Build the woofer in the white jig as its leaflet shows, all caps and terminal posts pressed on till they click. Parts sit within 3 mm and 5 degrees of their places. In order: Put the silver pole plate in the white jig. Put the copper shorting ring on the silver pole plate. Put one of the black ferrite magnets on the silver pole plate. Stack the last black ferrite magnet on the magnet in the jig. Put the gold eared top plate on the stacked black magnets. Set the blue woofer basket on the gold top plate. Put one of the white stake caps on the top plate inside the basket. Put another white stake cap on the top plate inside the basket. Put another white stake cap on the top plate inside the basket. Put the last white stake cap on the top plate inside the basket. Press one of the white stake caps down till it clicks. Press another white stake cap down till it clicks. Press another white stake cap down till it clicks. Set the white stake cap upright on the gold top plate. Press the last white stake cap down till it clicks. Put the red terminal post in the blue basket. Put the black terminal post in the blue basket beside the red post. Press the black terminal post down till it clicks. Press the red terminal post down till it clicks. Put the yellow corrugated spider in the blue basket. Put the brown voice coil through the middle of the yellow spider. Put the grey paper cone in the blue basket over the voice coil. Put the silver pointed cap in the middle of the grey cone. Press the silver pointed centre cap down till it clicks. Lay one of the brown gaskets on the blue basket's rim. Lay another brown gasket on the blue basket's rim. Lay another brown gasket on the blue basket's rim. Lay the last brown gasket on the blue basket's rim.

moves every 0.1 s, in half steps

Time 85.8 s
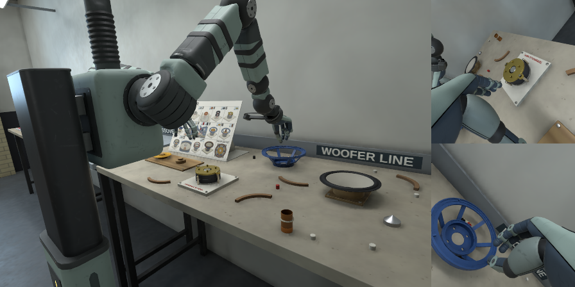C514 R559556481518597516571476566015t513526604i520553605m505553605r492534555e516456419 L462550502500600497431502572080t513518600i518407603m503403601r489403598e383476526

R519516540505538494500 L458474569502462501500i500497498
R519516538505538494500 L459476567502464501500i500497498
R519516538504538495500 L462478566504466502500i500497498
R519518538504538495500 L466484557504470502500i500497498e453522491
R519518538503538493500 L472488549504472502500i500497498
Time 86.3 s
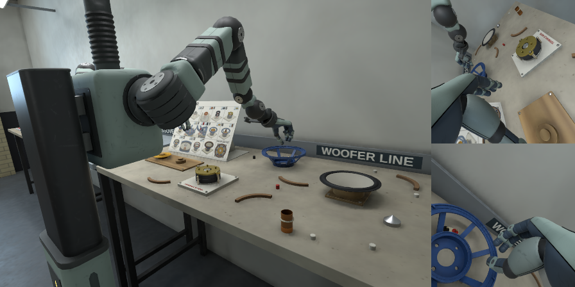C514 R564561492527596512588471538016t513525604i520554606m505554605r492534556e510467436 L452545519500600499412501548080t513518600i517407603m503403601r489403598e366480522

R518520537503536493500 L479494539502478501500i500497498
R517518535503534493500 L483502527502484501500i500496498
R517518530501530494500e488574543 L490502511
R514518527501526494500e495576533 L497500501
R511518519502522496500e499572526 Li500497498
